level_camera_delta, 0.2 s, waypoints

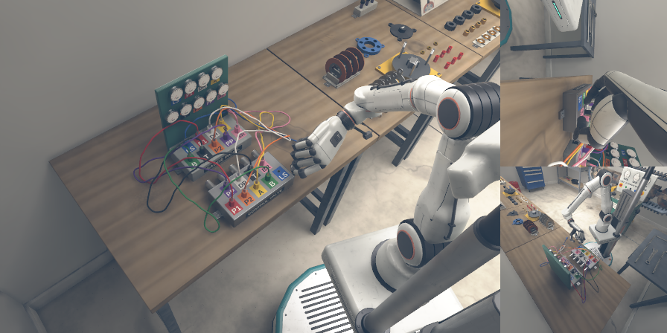R 179 986 721, -73 66 17, -27 -5 -96, 20, tips 23 38 155, 24 96 157, 9 62 102, -14 57 89, -30 55 81. Base. Camera 1059, 4 82 57, 100 -5 0

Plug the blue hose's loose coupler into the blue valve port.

R525506530492502471501t500499501i500500500m500500503r500501504l500501503 B500500500
